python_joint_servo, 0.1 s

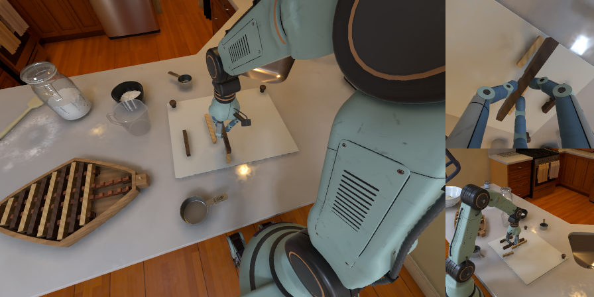R joints -10 9 115 -1 47 -75, 398 75 101, 1 2 -100, 8 100 2, 24, tips 0 -12 148, 20 13 147, -20 13 147. Torso joints 276. Base. Camera 37 190 596, 49 -15 -86, -30 -96 0
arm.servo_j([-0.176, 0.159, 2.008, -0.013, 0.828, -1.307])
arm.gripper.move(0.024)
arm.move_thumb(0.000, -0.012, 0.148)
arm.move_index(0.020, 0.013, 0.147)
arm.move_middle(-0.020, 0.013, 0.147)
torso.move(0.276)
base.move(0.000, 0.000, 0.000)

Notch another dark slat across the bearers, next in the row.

arm.servo_j([-0.314, 0.176, 1.993, -0.007, 0.820, -1.181])
arm.gripper.move(0.009)
arm.move_thumb(0.000, 0.000, 0.142)
arm.move_index(0.018, 0.005, 0.145)
arm.move_middle(-0.016, 0.005, 0.144)
